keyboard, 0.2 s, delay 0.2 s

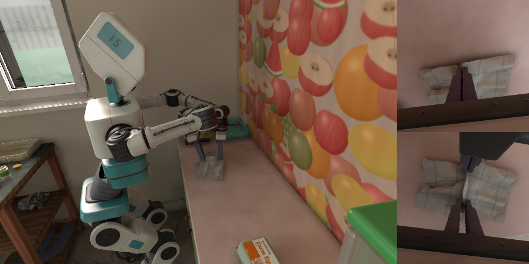R -26 656 1069, 26 97 -2, -9 0 -100, 11. L 66 657 1062, -7 100 1, -9 0 -100, 2. Base. Camera 701, -3 43 90, 100 8 0

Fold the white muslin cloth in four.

R> r15 x6 L> d1 r15 s1 x2
